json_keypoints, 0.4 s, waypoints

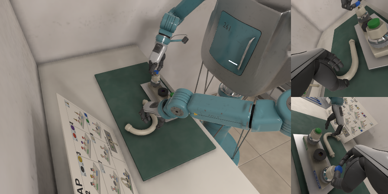R 378 -139 913, -1 -1 -100, 87 49 -2, 8, tips 18 30 107, 18 62 108, 7 45 63. L 500 73 857, 0 0 -100, -43 90 0, 35, tips 15 -22 124, 24 -72 125, 6 -72 125. Base. Camera 754 497 1480, -33 -64 -70, -90 43 3
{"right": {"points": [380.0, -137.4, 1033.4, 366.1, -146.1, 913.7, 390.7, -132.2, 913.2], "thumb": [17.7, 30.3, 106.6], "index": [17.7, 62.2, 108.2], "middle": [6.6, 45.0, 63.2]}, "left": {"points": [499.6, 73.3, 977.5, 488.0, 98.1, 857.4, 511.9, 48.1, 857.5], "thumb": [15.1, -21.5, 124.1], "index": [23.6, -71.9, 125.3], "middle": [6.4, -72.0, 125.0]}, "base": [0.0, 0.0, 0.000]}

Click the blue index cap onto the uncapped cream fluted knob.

{"right": {"points": [384.7, -133.7, 1019.1, 371.0, -143.5, 899.8, 388.4, -133.7, 898.7], "thumb": [18.6, 45.1, 100.0], "index": [20.7, 45.7, 100.3], "middle": [6.6, 45.0, 61.9]}, "left": {"points": [499.9, 73.5, 977.4, 488.1, 98.5, 857.3, 512.2, 48.2, 857.4], "thumb": [15.3, -21.5, 124.5], "index": [23.6, -72.0, 125.3], "middle": [6.3, -72.8, 125.5]}, "base": [0.1, -0.1, 0.000]}
